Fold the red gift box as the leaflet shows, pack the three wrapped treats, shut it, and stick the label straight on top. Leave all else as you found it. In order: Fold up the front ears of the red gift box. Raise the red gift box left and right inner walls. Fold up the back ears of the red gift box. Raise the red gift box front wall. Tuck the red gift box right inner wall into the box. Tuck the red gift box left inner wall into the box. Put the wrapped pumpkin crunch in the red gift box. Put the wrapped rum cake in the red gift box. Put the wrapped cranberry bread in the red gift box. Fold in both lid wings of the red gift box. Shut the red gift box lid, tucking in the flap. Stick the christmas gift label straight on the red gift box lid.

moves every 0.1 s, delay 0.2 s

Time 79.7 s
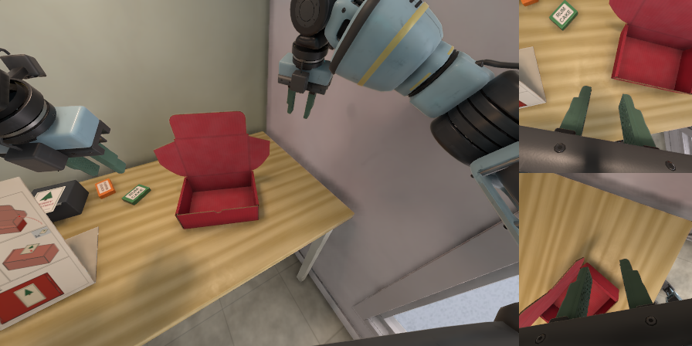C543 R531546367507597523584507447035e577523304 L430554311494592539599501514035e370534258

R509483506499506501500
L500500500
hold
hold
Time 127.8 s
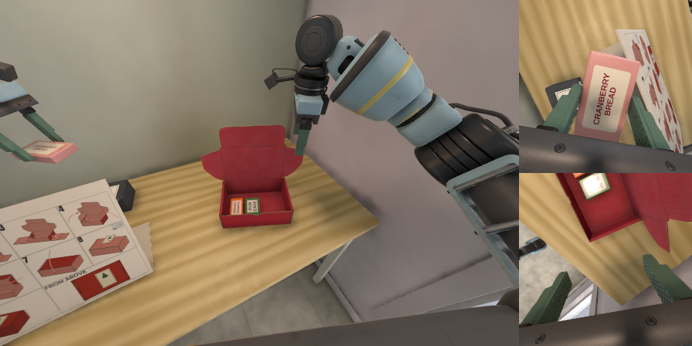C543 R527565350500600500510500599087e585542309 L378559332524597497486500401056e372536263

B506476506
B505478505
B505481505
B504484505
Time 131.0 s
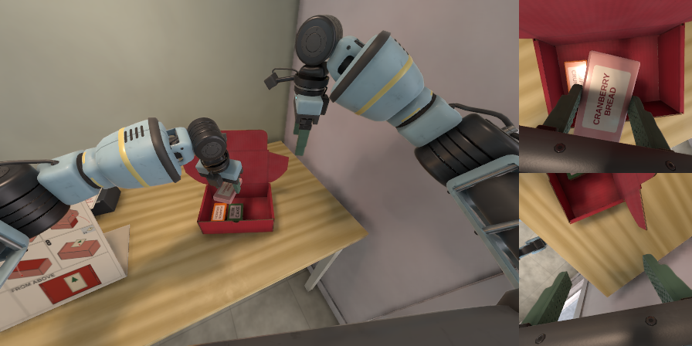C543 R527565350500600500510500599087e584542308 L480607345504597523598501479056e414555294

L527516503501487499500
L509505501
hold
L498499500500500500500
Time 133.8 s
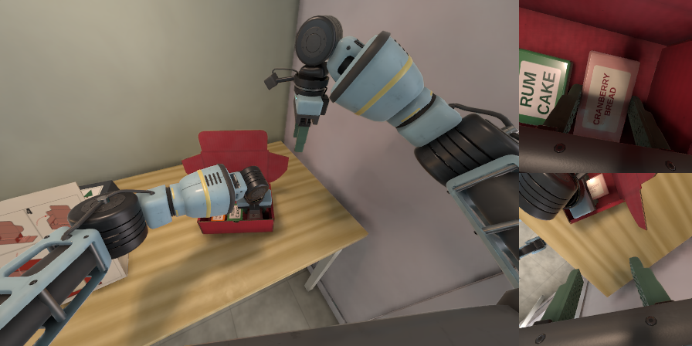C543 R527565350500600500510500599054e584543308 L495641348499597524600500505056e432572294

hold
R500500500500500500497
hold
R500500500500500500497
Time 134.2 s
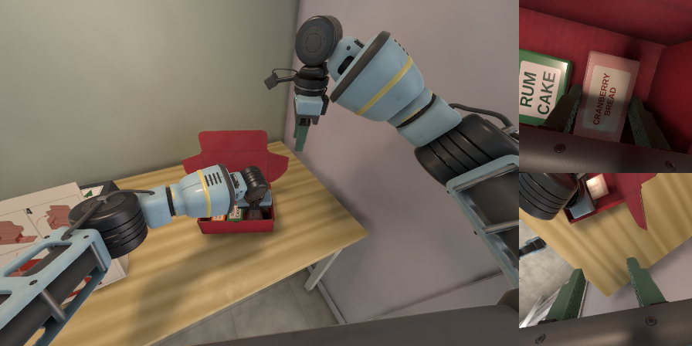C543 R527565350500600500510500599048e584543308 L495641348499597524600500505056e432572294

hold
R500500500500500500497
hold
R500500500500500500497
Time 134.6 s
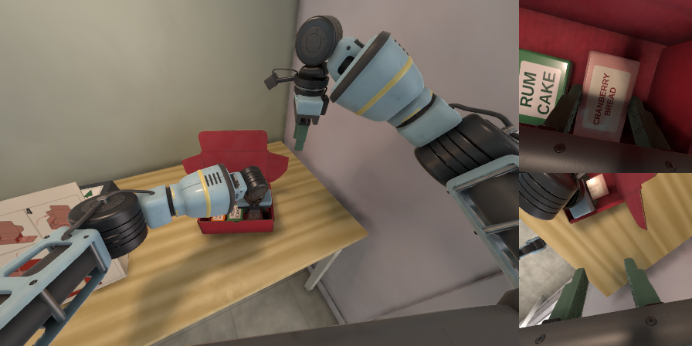C543 R527565350500600500510500599042e584543308 L495641348499597524600500505056e432572294

hold
R500500501500500500495 L500501500500500500510
hold
hold
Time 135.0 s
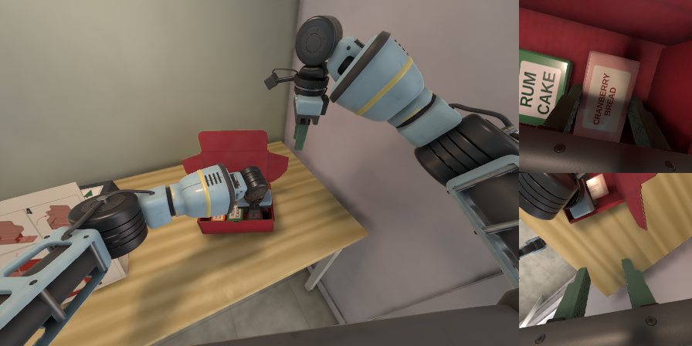C543 R527565350500600500510500599035e584543308 L495641348499597524600500505057e432572294

hold
hold
R498510513500497503500e502497499 L500495500
R496525532500493508500e501495500 L500489500
R496537543500491511500e496505501 L500478501
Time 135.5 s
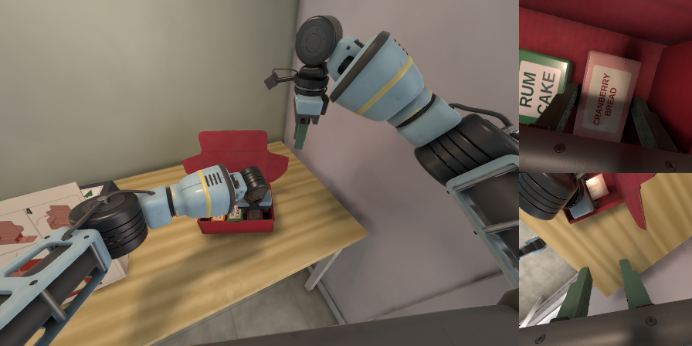C543 R527566350499600500509500600034e584542308 L495641348499597524600500505066e432572294

R497541543501491512500 L500466501
R497529529501493508500 L500454501
R498514512 L499451499e493473505
R499502502501499501500 L488454499500509500500
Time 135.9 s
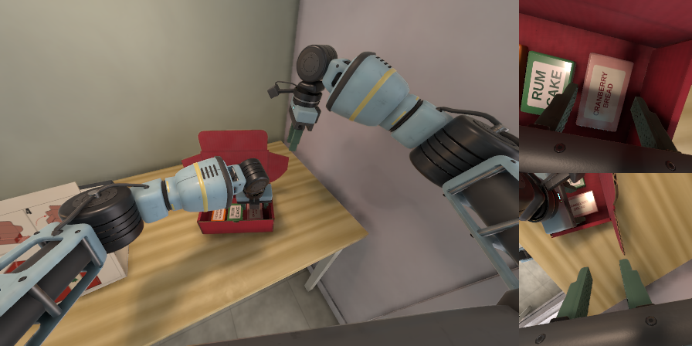C543 R526581367484599499497501600034e581546309 L495629348499597524600500505066e430565295

L472464499499522500500
L460470499498529500500
L458469500499530499500
L459468500499529500500
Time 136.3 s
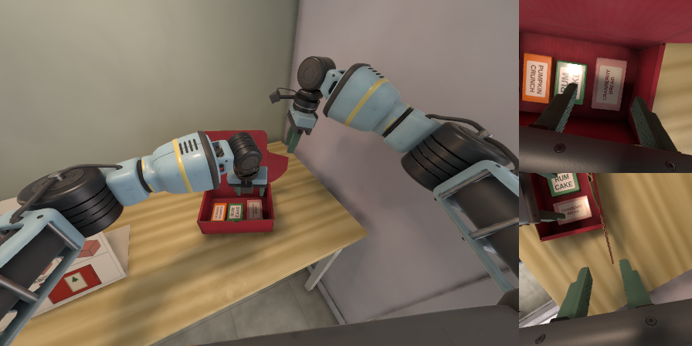C543 R526582368483599499495500600034e581546309 L487611348504597523599500484066e417556295

L460466501499529500500
L460466502499529501500e471482488
L459467505499529501500e476481489
L459469508499530501500
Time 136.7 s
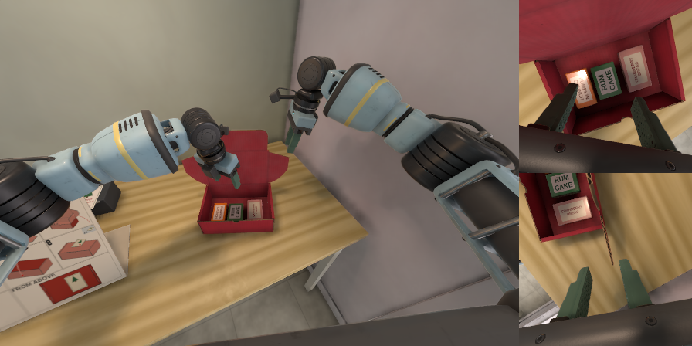C543 R526582368483599499495500600034e581546309 L470597348514597518583499444066e401550289

L459472511500531501500
L459477516500531502500
L460483522500531503500
L465491526500529502500
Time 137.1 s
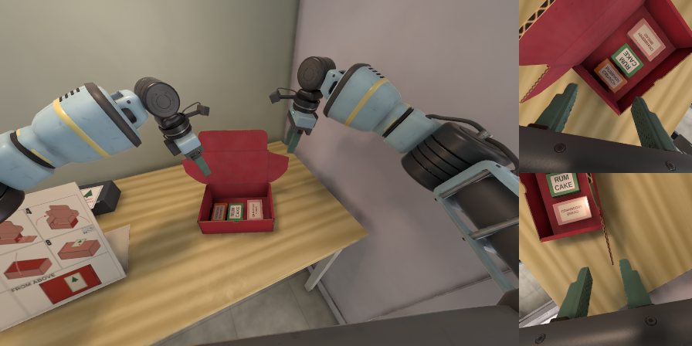C543 R526582368483599499495500600034e581546309 L452584352519598510551499414066e396544286

L471500529501527502500
L477506527501522502500
L488504516501513502500
hold
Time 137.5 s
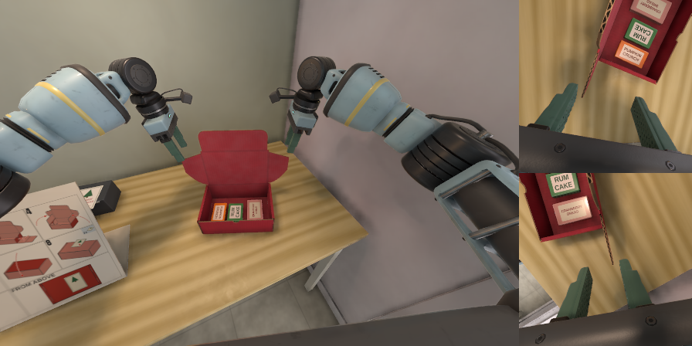C543 R526582368483599499495500600034e581546309 L438581363519598502512499401066e405542291

hold
L500501500
hold
hold
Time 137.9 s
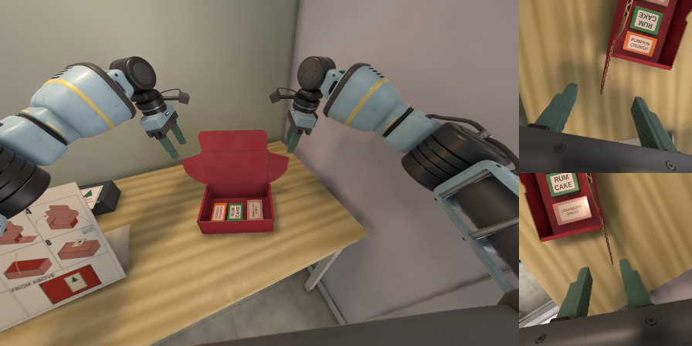C543 R526582368483599499495500600034e581546309 L436582365518598501504500400066e406542292

hold
L501501501
hold
hold
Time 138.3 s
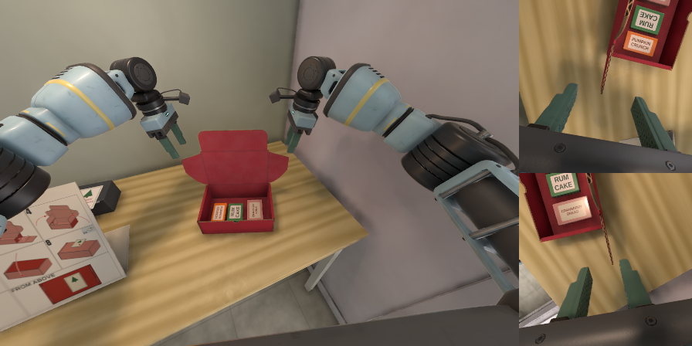C543 R526582368483599499495500600034e581546309 L436582365517598501505500400066e407542292

hold
R498514499500501500495 L503514498500501500464
R495528499 L506527496
R495534500 L506533497e495515498
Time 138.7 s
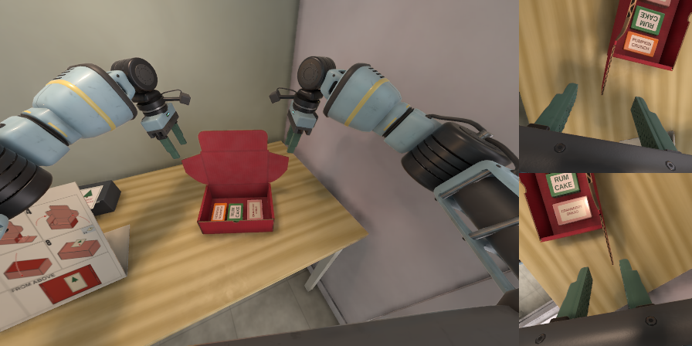C543 R525584368483599500496500600030e581547309 L436584365517598501504500400064e406543292

R495527501 L505528500e498510499
R497516500 L503517500
R499507499
L500499500
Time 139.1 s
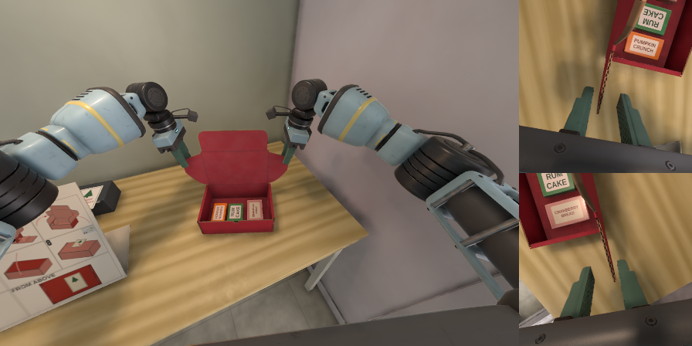C543 R523596368483599499496500600029e581553309 L439596364517598500504500400030e405548291

hold
R500500500500500500491 L500501500500500500491
hold
R500500500500500500491 L500500500500500500491
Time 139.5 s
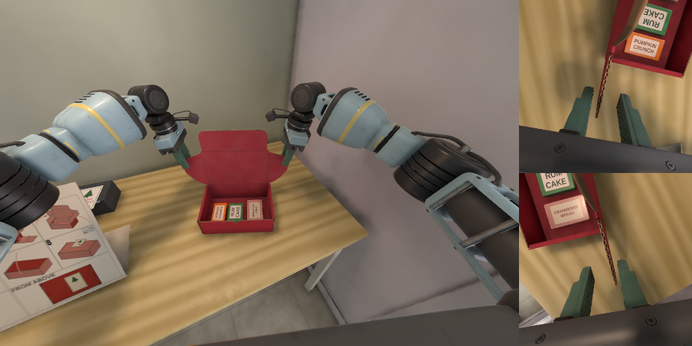C543 R523596368483599499496500600021e581554309 L439596365517598501504500400022e405548291

hold
R500500500500500500495 L500500500500500500494
hold
R500500500500500500497 L500500500500500500497
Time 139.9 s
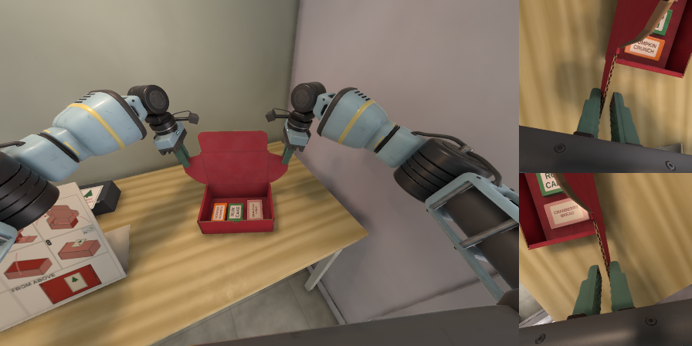C543 R523596368483599500496500600004e581554309 L439596365517598501504500400004e405548291

hold
R500500499500502500500 L500500499500499500500
R500500496500509500500 L500500496500491500500
R500499492499517500500 L501500492499482500500
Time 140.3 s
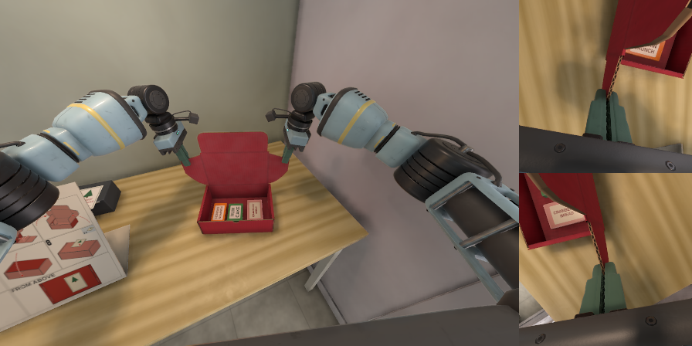C543 R523596368483599500497500600002e581554309 L439596364517598501504500400002e405548291

R498499489499525501500 L503500489499475500500
R497499487499531501500e514501496 L504500487499470500500
R495499486499534501500e511500497 L506500486499467500500
R493499486499535501500e507501498 L508500486499465500500
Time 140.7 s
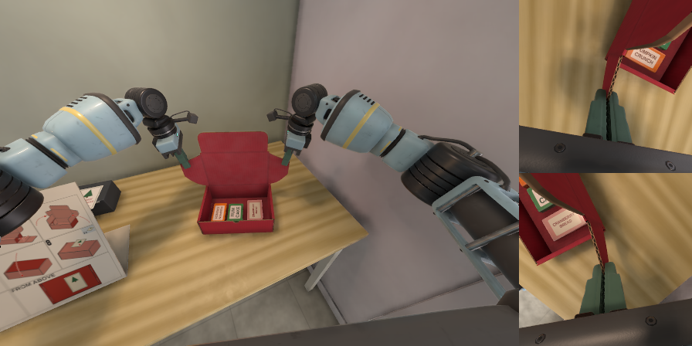C543 R523596364484599506531499595002e586555307 L440596361516598507538500407002e398549287

R491500487498535501500 L510501488499464500500
R490500488498535501500 L511500489499464500500
R488499490498535501500 L512500491499465499500
R487500491498536501500 L512500492499465499500e502497502
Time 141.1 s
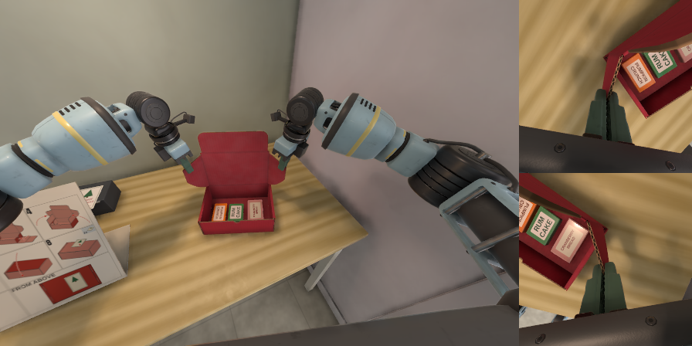C543 R519596358489598513574499568002e587556307 L444596355510599514579501438002e394550285

R487500494499535501500 L513500495500465500500e506495504
R488500495499533501500 L513500496500466500500
R489501496500531501500 L513501496502469499500
R490503494503528502500e491501502 L511503495504473499500
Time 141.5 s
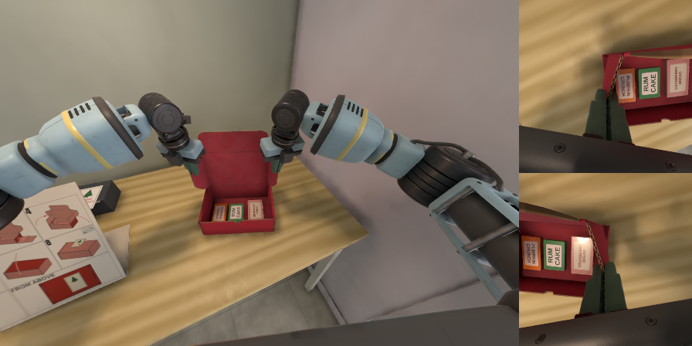C543 R513595355496598518597499524002e582556308 L450596353502598517599501484002e396548287

R493505490508520503500 L507505492509480498500
R497508487513513503500 L504508487514487499500
R500511484517508502500 L501511484518493499500
R502513483519504502500 L499514483520497500500
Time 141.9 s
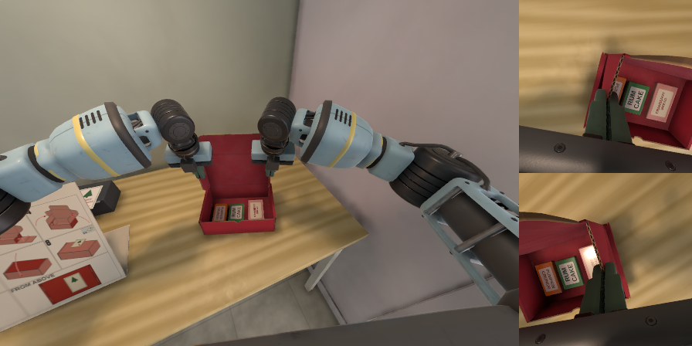C543 R510597351501595531600501495002e581558308 L454597349497595530599499513002e394550285

R503515483520501502500 L498516484521499500500
R504516484520499501500 L498517484521501500500e481514483
R504517486519498500500 L497518486520502501500
R504516488517497500500 L496518488518503502500
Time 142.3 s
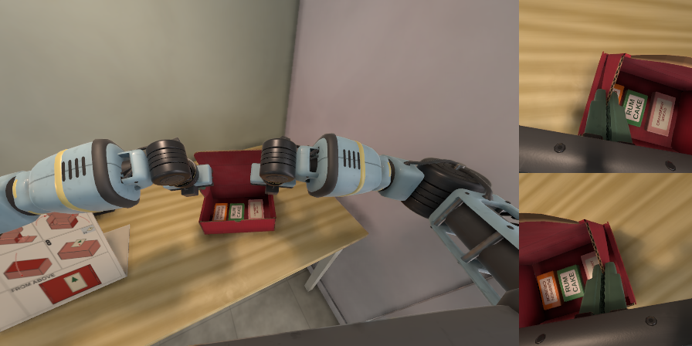C543 R510604345500581558600503495002e587564306 L454603342496582558599496512002e386556279

R505515491515496498500e508509495 L495517490515504503500
R506512493512495497500 L495514492512505504500
R505507497506496498500 L495509496506504503500
R503503499502499500500 L497504498502501501500
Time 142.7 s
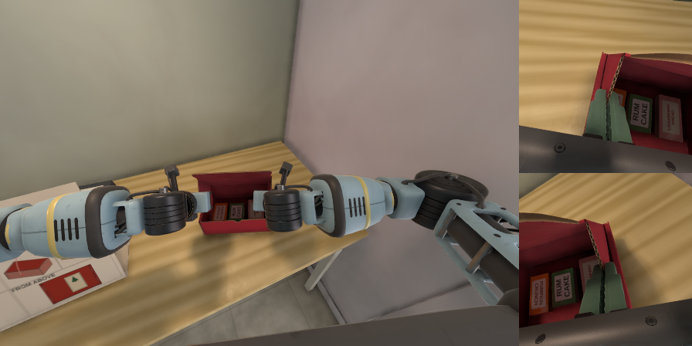C543 R511610341498566575600500503002e589568304 L453609338497566575600499505002e382562274

hold
hold
R500500500500500500500 L497502500
hold
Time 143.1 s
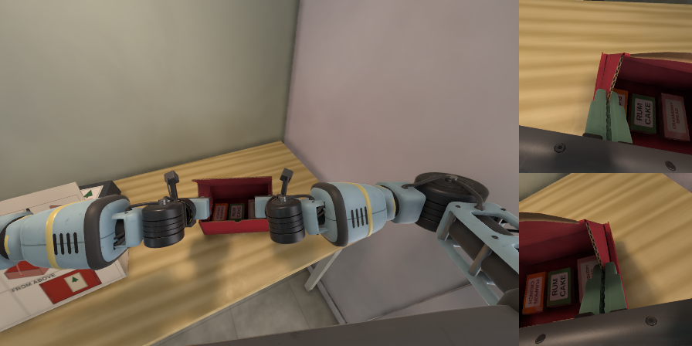C543 R511610340497564577600499504002e590569303 L453610338497564577600501503002e382563273

hold
hold
R500500500500500500500 L498502500
hold
hold
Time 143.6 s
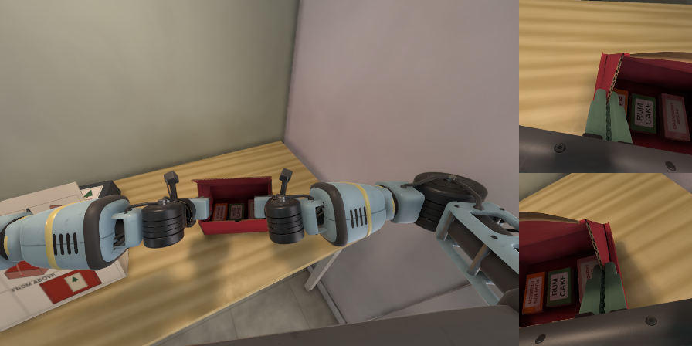C543 R511610340498564577600498504002e589569304 L453610338497564577600501503002e381563273

hold
R500500500500500501520
hold
R500500500
hold
